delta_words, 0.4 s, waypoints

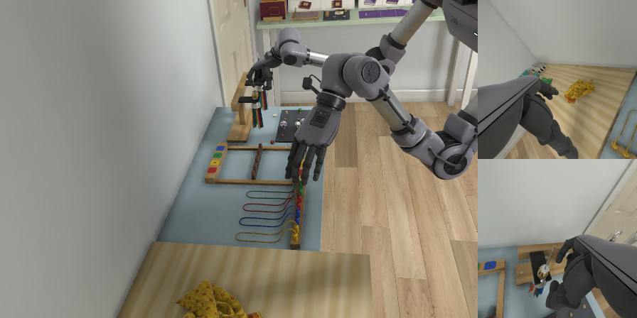R -7 740 1480, -19 96 -20, -64 3 77, 21, tips 16 22 108, 23 71 110, 5 44 74, -11 40 66, -27 37 60. L 87 605 809, -9 100 -1, 61 6 79, 96, tips 15 12 123, 26 -105 124, 5 -106 125, -16 -106 122, -40 -102 103. Base. Camera 934, -7 58 81, 99 11 0

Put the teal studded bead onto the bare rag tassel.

R right 120 down 83 near 33 tipnear 3 ccw 1 tipleft 4 open 1t500499500i500500500m500500500r500500499l500500499 L right 0 B500500500
